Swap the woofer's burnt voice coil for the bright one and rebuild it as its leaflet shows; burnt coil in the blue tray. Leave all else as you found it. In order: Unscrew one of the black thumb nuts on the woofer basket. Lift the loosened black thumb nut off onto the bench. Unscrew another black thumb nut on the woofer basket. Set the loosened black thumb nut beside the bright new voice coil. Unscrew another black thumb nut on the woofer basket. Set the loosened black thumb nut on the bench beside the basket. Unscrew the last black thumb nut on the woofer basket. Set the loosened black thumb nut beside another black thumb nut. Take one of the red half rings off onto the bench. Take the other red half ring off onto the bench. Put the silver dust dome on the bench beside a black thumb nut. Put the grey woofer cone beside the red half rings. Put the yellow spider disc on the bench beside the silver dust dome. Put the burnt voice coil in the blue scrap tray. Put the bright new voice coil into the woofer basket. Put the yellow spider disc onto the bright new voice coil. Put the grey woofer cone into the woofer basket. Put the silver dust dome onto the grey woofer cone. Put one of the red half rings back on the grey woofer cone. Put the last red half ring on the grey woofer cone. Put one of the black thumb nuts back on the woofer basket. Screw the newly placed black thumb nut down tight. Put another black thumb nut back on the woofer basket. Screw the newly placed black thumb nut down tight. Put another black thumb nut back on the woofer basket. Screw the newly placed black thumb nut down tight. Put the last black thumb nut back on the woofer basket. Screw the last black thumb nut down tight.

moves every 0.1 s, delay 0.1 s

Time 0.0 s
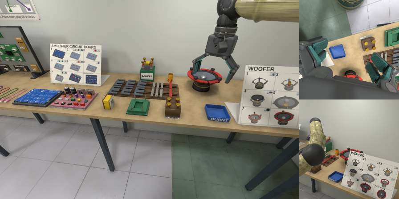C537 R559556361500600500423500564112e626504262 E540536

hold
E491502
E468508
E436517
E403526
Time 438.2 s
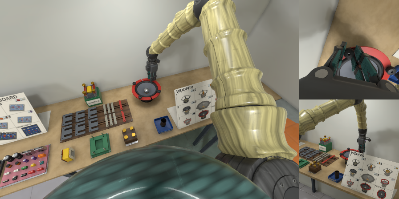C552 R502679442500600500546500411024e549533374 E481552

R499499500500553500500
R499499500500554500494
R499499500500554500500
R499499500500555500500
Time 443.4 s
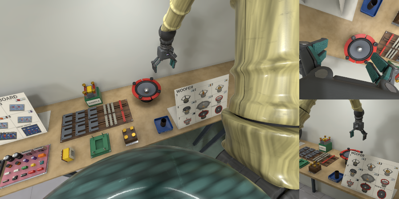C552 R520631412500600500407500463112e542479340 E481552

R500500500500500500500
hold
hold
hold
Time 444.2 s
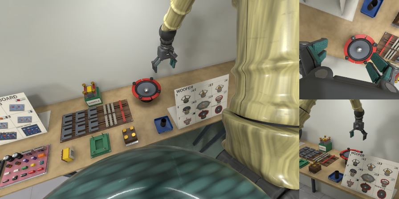C552 R521631412500600500407500463112e542479340 E481552

done
